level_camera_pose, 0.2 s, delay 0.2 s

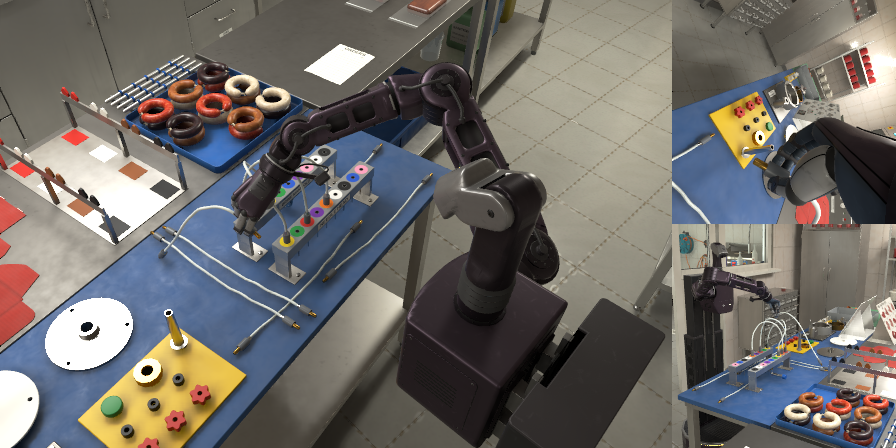R -161 808 753, -34 93 14, -49 -4 -87, 10, tips 12 29 104, 19 51 105, 6 52 105, -8 35 47, -18 35 43. Base. Camera 1077, 0 73 68, 100 0 0
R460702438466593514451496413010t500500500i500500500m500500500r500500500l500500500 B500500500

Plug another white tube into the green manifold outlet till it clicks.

R460702438466593514451495413000t502523490i498488495m499489495 B500430569
